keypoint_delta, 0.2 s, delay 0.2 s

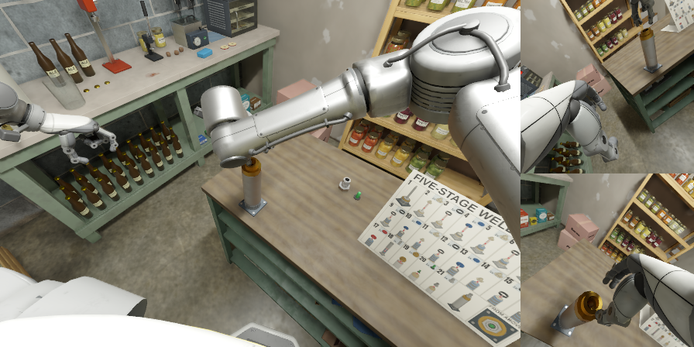R -11 447 452, 0 100 1, 65 -1 76, 52, tips 13 17 134, 26 85 135, 7 85 135, -11 44 71. L -462 456 455, 5 100 -6, -73 0 -69, 37, tips 13 -14 128, 16 -88 129, 7 -47 80, -11 -43 71. Base. Camera 709, 0 76 65, 100 0 0

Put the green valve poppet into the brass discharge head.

R592524507510501516489501482t501509500i500488500m500489500r500500500 L501500500t500500500m500500500r500500499 B500500500
